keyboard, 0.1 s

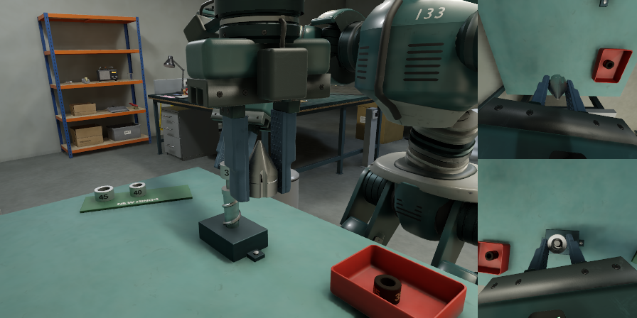R -20 180 574, -29 87 -39, -80 1 60, 34. L 16 108 290, 0 100 -1, 90 1 44, 31. Base. Camera 333, -1 28 96, 100 3 0

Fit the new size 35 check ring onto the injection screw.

R> f4 x34 L> x30
